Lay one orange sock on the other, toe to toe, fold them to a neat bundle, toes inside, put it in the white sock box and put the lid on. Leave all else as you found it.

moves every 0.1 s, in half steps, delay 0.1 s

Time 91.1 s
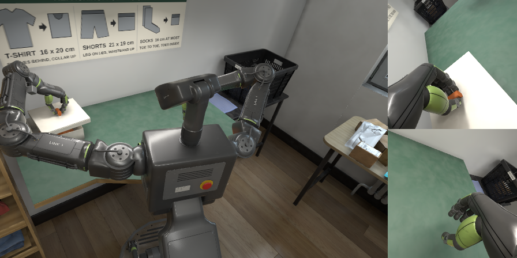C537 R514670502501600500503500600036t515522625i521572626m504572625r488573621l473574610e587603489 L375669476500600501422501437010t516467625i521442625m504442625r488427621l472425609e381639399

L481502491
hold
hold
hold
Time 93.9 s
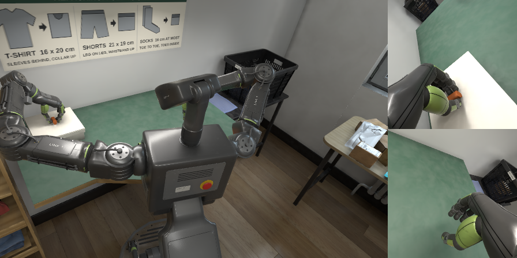C537 R514670502501600500503500600036t515522625i521572626m504572625r488573621l473574610e587603489 L371679474497600499419497442014t516469625i521440626m504441625r488427621l472425609e381643398

Lt500514499i500485500m500484500r500485500l500486500
Lt499511499i500487500m500486500r500490500l500492500
Lt499507499i500492499m500491500r500498500l501500500
Lt499501500m500498500r500506500l501507500
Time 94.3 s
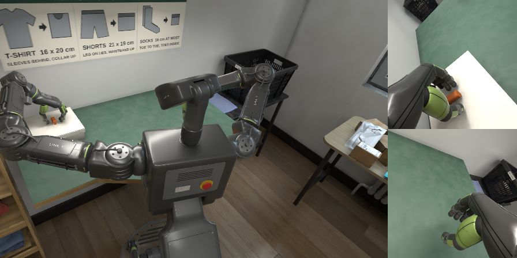C537 R514670502501600500503500600036t515522625i521572626m504572625r488573621l473574610e587603489 L371680474497600499419497442039t516481625i521426626m504426625r487414621l472413609e381643398

Lr500508500l500505500
Lr500508500l500505500
Ll500504500
L502494499
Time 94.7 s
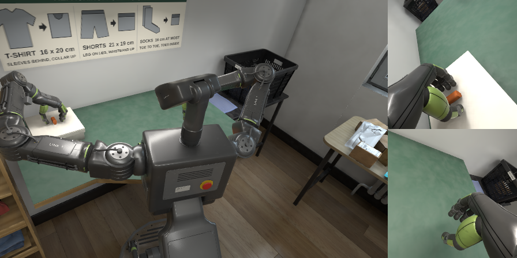C537 R514670502501600500503500600036t515522625i521572626m504572625r488573621l473574610e587603489 L371680474497600499419497442040t515481625i521426625m504426625r488423621l473421609e381643398

L502482499
L502466499
L504448494
L507434486
